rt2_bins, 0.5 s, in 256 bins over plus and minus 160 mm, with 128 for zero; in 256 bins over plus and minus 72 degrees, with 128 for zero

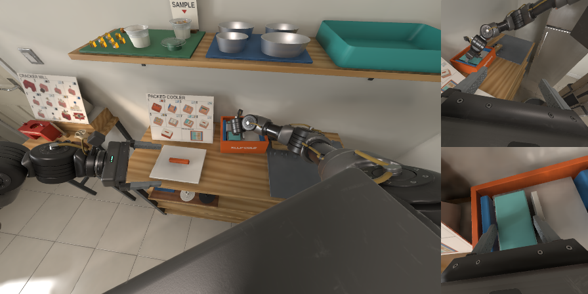R 688 -382 107, 59 -28 -76, -42 -91 0, 77. L 400 50 403, -14 -89 -43, -97 21 -13, 110. Base. Camera 118 -30 778, 56 -25 -79, -41 -91 0

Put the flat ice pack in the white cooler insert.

0 121 128 140 128 128 128 75 128 128 128 128 128 128 0 128 128 128
